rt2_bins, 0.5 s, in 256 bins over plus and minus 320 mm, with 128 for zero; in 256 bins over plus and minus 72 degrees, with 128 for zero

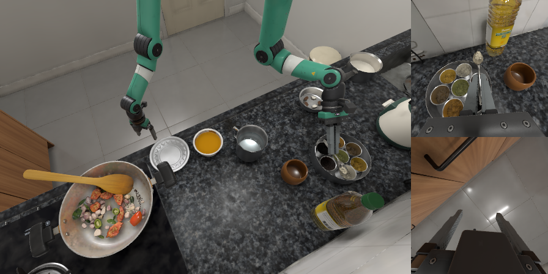R 289 -286 698, 4 -1 -100, 1 -100 1, 80. L 264 495 926, 68 32 -66, 46 -88 5, 6. Base. Camera 678 197 1595, -45 -19 -87, -30 95 -5

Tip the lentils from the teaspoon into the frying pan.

0 128 128 128 128 128 128 0 151 87 152 128 128 95 255 128 128 128
